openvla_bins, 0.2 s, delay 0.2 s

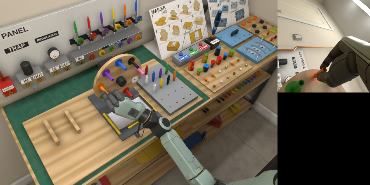R -130 6 976, -66 -61 44, -48 -10 -87, 0, tips 19 44 149, 21 71 150, 8 54 76, -14 51 67. Base. Camera 1732, 3 -67 -74

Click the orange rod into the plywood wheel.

127 127 129 128 128 128 0 130 137 124 130 119 124 128 128 128 128 128 129 128 128 128
